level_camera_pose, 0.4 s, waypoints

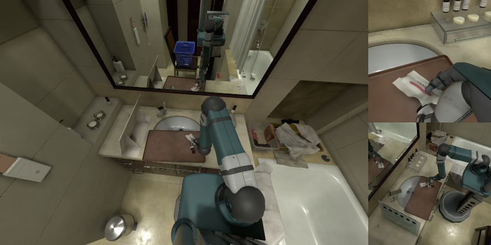R 68 928 444, -61 77 20, 61 30 73, 55, tips 11 23 124, 21 78 125, -1 108 125. Base. Head 8 55. Camera 1754, 0 82 57, 100 0 0
R517732361439577520561530573055t500500500i500500500m500500500 B500500500 E500500

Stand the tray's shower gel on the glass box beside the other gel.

R516727361445583511553524581087t504474501i500518500m505490501
